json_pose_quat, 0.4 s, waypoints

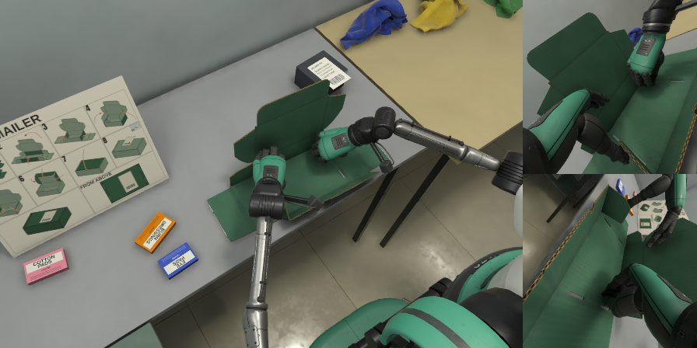R 569 -54 820, 36 -13 -93, 24 97 -4, 0, tips 15 40 123, 20 53 125, 3 51 124, -12 48 120, -27 48 109. L 552 123 882, 24 -21 -95, -77 55 -32, 96, tips 16 13 123, 21 -106 124, 4 -106 125, -12 -107 122, -28 -104 102. Base. Camera 124 456 1777, 44 -29 -85, -52 -85 2
{"right": {"position": [0.569, -0.054, 0.820], "rotation": [0.187, 0.113, 0.975, -0.043], "gripper": 0.000, "thumb": [0.015, 0.040, 0.123], "index": [0.020, 0.053, 0.125], "middle": [0.003, 0.051, 0.124], "ring": [-0.012, 0.048, 0.120], "little": [-0.027, 0.048, 0.109]}, "left": {"position": [0.552, 0.123, 0.882], "rotation": [0.063, -0.449, 0.879, -0.149], "gripper": 0.096, "thumb": [0.016, 0.013, 0.123], "index": [0.021, -0.106, 0.124], "middle": [0.004, -0.106, 0.125], "ring": [-0.012, -0.107, 0.122], "little": [-0.028, -0.104, 0.102]}, "base": [0.000, 0.000, 0.000]}

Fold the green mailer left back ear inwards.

{"right": {"position": [0.571, -0.058, 0.803], "rotation": [0.178, 0.113, 0.976, -0.051], "thumb": [0.020, 0.071, 0.107], "index": [0.020, 0.034, 0.116], "middle": [0.004, 0.044, 0.120], "ring": [-0.012, 0.046, 0.119]}, "left": {"position": [0.572, 0.202, 0.888], "rotation": [-0.048, -0.453, 0.880, -0.131], "middle": [0.004, -0.107, 0.125]}}
